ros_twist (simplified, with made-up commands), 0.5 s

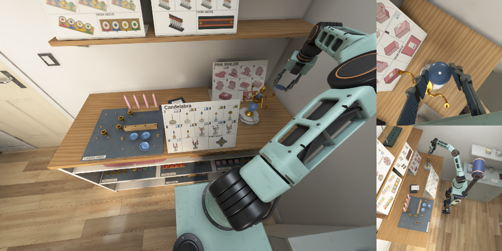R 544 -476 282, 22 -15 -96, -67 -74 -3, 54. Base. Head -7 53. Camera -6 126 716, 60 -7 -80, -11 -99 0

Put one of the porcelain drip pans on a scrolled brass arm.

twist: {linear: {x: 0.022, y: -0.015, z: -0.002}, angular: {x: -0.03, y: -0.04, z: 0.00}}
gripper: {position: 0.044}
cmd_vel: {linear: {x: 0.000, y: 0.000}, angular: {z: 0.000}}
head: {pan: 0.00, tilt: 0.00}
